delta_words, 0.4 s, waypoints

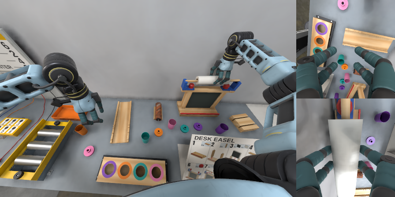R 424 379 501, 2 100 0, -3 0 -100, 48, tips 18 -32 131, 19 32 131, -19 32 131, -19 -32 131. L -218 359 222, 1 100 0, -24 0 97, 34, tips 19 25 131, 19 -25 131, -19 -25 131, -19 25 131. Base. Head -15 48. Camera 689, 0 74 67, 100 0 0

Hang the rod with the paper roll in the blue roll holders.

R down 8 tipleft 2 close 15t500513498i500480495m500481495r500519495 L right 0 open 1t500500500i500500500m500500500r500501500 B500500500
